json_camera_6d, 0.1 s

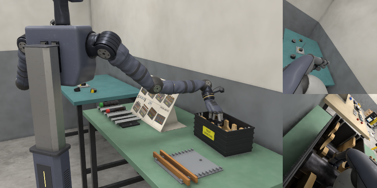R 402 165 1489, -3 97 24, 35 24 -91, 36, tips 15 20 124, 24 71 125, 7 72 125, -10 43 56, -22 42 51. L -449 -366 1866, 90 13 42, 38 24 -89, 96, tips 15 12 123, 21 -106 124, 4 -106 125, -13 -107 122, -28 -104 102. Base. Camera 637, -1 -97 -26
{"right": {"position": [0.402, 0.165, 1.489], "rotation": [0.937, -0.057, 0.344, 0.348, 0.238, -0.907], "gripper": 0.036, "thumb": [0.015, 0.020, 0.124], "index": [0.024, 0.071, 0.125], "middle": [0.007, 0.072, 0.125], "ring": [-0.010, 0.043, 0.056], "little": [-0.022, 0.042, 0.051]}, "left": {"position": [-0.449, -0.366, 1.866], "rotation": [0.219, -0.961, -0.169, 0.382, 0.244, -0.891], "gripper": 0.096, "thumb": [0.015, 0.012, 0.123], "index": [0.021, -0.106, 0.124], "middle": [0.004, -0.106, 0.125], "ring": [-0.013, -0.107, 0.122], "little": [-0.028, -0.104, 0.102]}, "base": [0.000, 0.000, 0.000]}

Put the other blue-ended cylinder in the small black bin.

{"right": {"position": [0.400, 0.161, 1.487], "rotation": [0.937, -0.055, 0.345, 0.348, 0.239, -0.907], "gripper": 0.021, "thumb": [0.018, 0.052, 0.114], "index": [0.022, 0.056, 0.121], "middle": [0.006, 0.056, 0.119], "ring": [-0.011, 0.043, 0.056], "little": [-0.021, 0.041, 0.051]}, "left": {"position": [-0.451, -0.366, 1.865], "rotation": [0.218, -0.961, -0.170, 0.382, 0.244, -0.891], "gripper": 0.096, "thumb": [0.015, 0.012, 0.123], "index": [0.021, -0.106, 0.124], "middle": [0.004, -0.106, 0.125], "ring": [-0.013, -0.107, 0.122], "little": [-0.028, -0.104, 0.102]}, "base": [0.000, 0.000, 0.000]}
